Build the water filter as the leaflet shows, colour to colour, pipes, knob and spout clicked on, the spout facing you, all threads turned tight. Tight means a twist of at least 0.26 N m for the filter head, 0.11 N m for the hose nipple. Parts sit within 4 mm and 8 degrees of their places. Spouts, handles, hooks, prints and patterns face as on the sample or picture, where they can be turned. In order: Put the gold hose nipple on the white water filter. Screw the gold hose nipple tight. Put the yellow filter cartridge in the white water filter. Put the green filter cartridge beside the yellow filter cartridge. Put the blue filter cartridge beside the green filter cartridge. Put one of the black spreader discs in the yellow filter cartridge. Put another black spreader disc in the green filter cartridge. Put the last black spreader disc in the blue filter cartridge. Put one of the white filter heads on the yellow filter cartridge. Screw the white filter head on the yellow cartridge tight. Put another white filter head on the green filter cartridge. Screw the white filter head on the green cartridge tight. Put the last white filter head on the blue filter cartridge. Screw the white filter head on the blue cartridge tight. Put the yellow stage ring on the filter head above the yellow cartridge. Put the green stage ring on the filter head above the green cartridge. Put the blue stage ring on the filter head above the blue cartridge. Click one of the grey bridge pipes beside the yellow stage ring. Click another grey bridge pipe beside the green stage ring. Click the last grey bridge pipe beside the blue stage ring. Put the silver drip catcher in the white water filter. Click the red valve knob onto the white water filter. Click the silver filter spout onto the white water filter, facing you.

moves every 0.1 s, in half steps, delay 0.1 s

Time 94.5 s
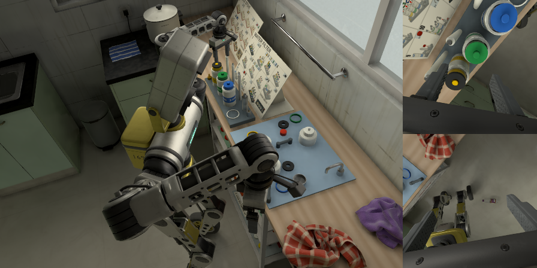C547 R507674344500600500472500404110e440638326 L499729583500600501419500441066e435678551

L556500401497530499500e516504507
L560502403498530501500e529508514
L564502406500530500500e539506517
L568504410499532498500e555504519
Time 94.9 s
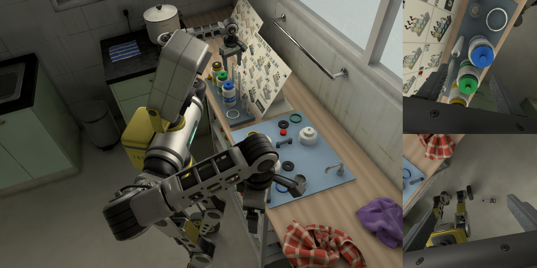C547 R507674344500600500472500404110e440638326 L512729562500600501408500461066e441679553

L572506413497532499500e568508521
L577508417497530499500e581512520
L580508422500530500500e589520518
L585508426500530500500
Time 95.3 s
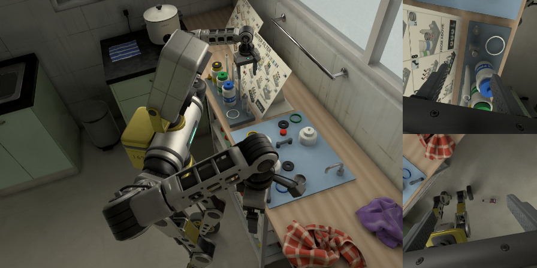C547 R507674344500600500472500404110e440638326 L526731546500600500402500481066e453680557

L586510430500530500500
L590510432499530498500
L590512437499530498500
L591518441500528500500
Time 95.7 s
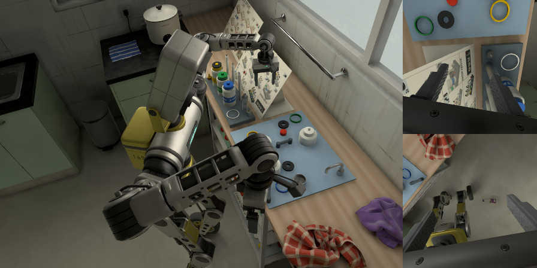C547 R507674344500600500472500404110e440638326 L545733531500600500400500504066e476686558

L587526446500526500503
L571546455499522498500
L553564467501516497500
L533586481502510499500
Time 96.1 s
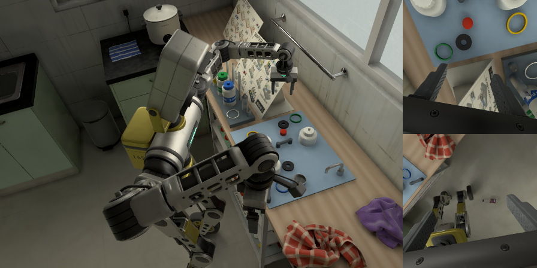C547 R507674344500600500472500404110e440638326 L563742519500600500403500523069e499696551

L519602489500506500500
L510610497
L504608500
L502598499
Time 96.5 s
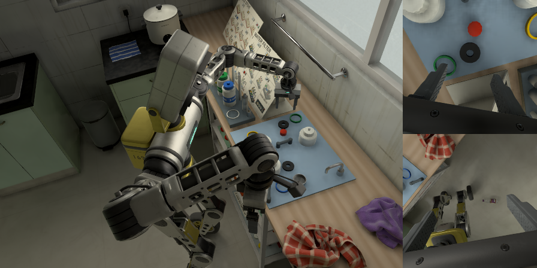C547 R507674344500600500472500404110e440638326 L566763518499600500403499526069e501700549

L500584500
L500560500e506510494
L498538501e507500496
L500516500e502500499
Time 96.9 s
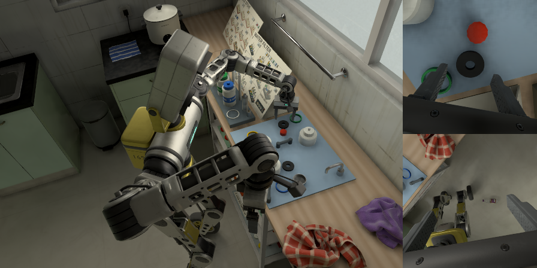C547 R507674344500600500472500404110e440638326 L566779518500600500403500526069e503704547

hold
hold
hold
L500516500
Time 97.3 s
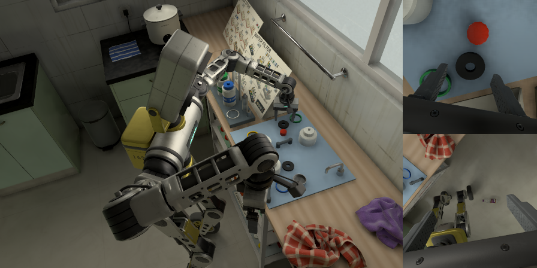C547 R507674344500600500472500404110e440638326 L566780518500600500403500525069e504704547

L500534500
L500540500
L500536500
L500522500
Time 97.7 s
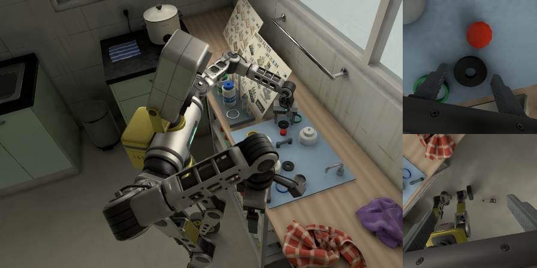C547 R507674344500600500472500404110e440638326 L566788518500600500403500525069e505707546

hold
hold
L500500500500500500476
hold
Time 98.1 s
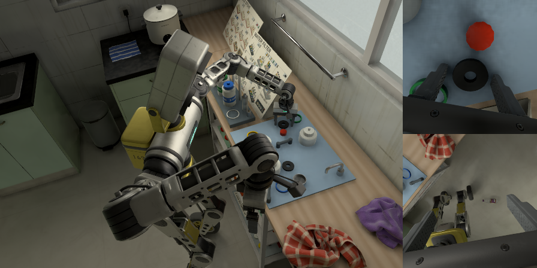C547 R507674344500600500472500404110e440638326 L566789518500600500403500525051e505707545

hold
hold
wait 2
L500488500
L500472500
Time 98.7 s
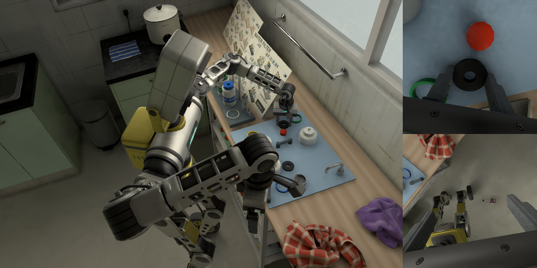C547 R507674344500600500472500404110e440638326 L566788518500600500403500526048e505707546

L500448500
L497428499
L498408501
L498396501
